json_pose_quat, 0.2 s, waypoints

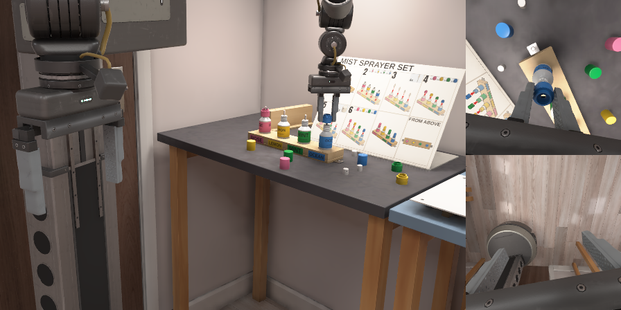R 431 -463 231, 0 0 -100, 0 -100 0, 110. L 373 517 122, 0 0 -100, -82 -58 0, 27. Base. Camera 880 -860 447, -49 82 -29, 86 51 1
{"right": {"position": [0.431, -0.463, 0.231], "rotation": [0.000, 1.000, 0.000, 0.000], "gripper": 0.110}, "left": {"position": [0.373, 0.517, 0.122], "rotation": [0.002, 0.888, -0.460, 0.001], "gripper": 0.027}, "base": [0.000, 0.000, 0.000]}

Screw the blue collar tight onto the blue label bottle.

{"right": {"position": [0.432, -0.463, 0.231]}, "left": {"position": [0.374, 0.517, 0.109], "rotation": [0.001, 0.888, -0.460, 0.001], "gripper": 0.000}}
